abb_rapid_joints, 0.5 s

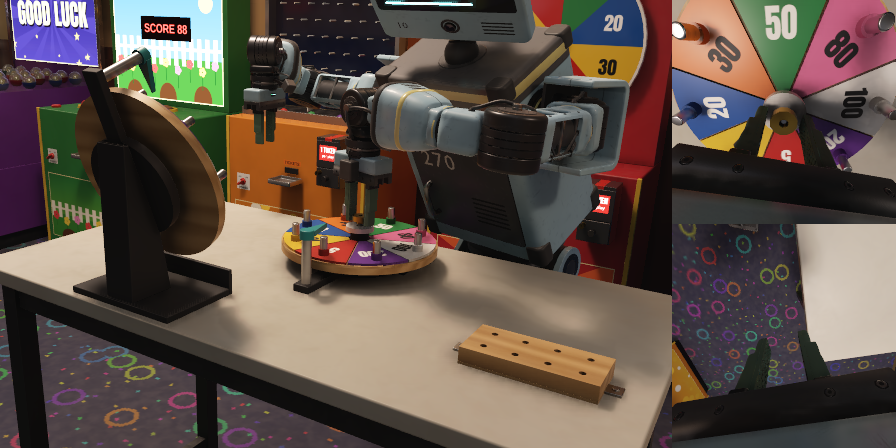R joints 146 99 -93 131 -77 110 -74, 302 -445 1006, 0 0 -100, 94 33 0, 34. L joints 121 18 -87 110 93 -93 93, 414 19 933, 1 -1 -100, -1 100 -1, 39. Torso joints 380. Base. Camera 1312 956 1304, -64 -71 -29, -75 66 3
T_ROB_R: MoveAbsJ [145.9,98.7,-92.9,131.4,-76.8,110.2,-74.1], vmax, fine, tool0;
T_ROB_R: g_MoveTo 33.9;
T_ROB_L: MoveAbsJ [120.8,18.3,-86.8,110.3,92.6,-92.6,92.8], vmax, fine, tool0;
T_ROB_L: g_MoveTo 39.0;
Set_torso [380.4];
Set_base [0.0,0.0,0.0];

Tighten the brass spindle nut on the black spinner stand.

T_ROB_R: MoveAbsJ [146.0,98.7,-92.8,131.4,-76.7,110.3,-74.1], vmax, fine, tool0;
T_ROB_L: MoveAbsJ [121.5,18.1,-87.4,110.2,93.0,-92.3,127.5], vmax, fine, tool0;
T_ROB_L: g_MoveTo 0.0;
Set_base [0.0,-0.2,0.0];
